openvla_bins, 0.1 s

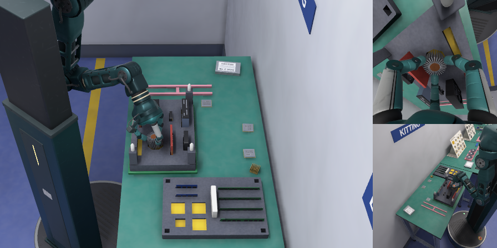R -111 41 1742, 15 70 69, -51 -55 67, 44, tips 0 -30 152, 26 15 152, -27 16 152. Base. Camera 1351, 1 -70 -71

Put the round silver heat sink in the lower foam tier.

128 129 129 128 124 132 51 128 128 128 128 128 128 128 128 128 128 128 128
